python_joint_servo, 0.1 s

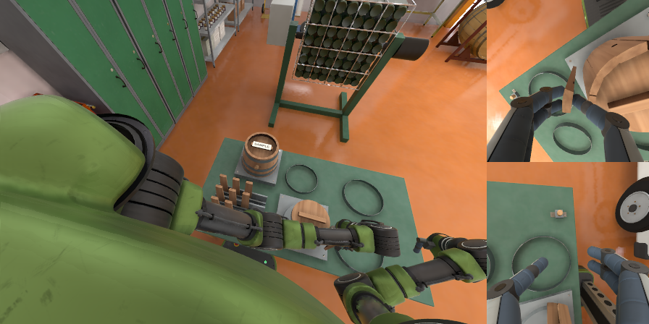R joints 43 13 99 14 -92 120, 428 -576 264, -23 -26 -94, -93 -24 30, 59, tips 0 -39 145, 12 37 146, -12 37 146. L joints -64 33 65 -22 -112 -53, 353 -296 238, -4 -25 -97, 37 90 -25, 8, tips 0 13 144, 12 -12 146, -12 -12 146. Torso joints 784. Base. Camera 92 29 1004, 44 26 -86, 50 -87 0
right.servo_j([0.751, 0.234, 1.730, 0.250, -1.603, 2.097])
right.gripper.move(0.059)
right.move_thumb(0.000, -0.039, 0.145)
right.move_index(0.012, 0.037, 0.146)
right.move_middle(-0.012, 0.037, 0.146)
left.servo_j([-1.117, 0.575, 1.136, -0.391, -1.957, -0.920])
left.gripper.move(0.008)
left.move_thumb(0.000, 0.013, 0.144)
left.move_index(0.012, -0.012, 0.146)
left.move_middle(-0.012, -0.012, 0.146)
torso.move(0.784)
base.move(0.000, 0.000, 0.000)

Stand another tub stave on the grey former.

right.servo_j([0.751, 0.232, 1.734, 0.250, -1.605, 2.098])
right.move_index(0.012, 0.038, 0.146)
right.move_middle(-0.012, 0.038, 0.146)
left.servo_j([-1.032, 0.792, 0.756, -0.260, -1.940, -0.544])
left.gripper.move(0.000)
left.move_thumb(0.000, 0.003, 0.140)
left.move_index(0.012, -0.002, 0.142)
left.move_middle(-0.012, -0.004, 0.143)
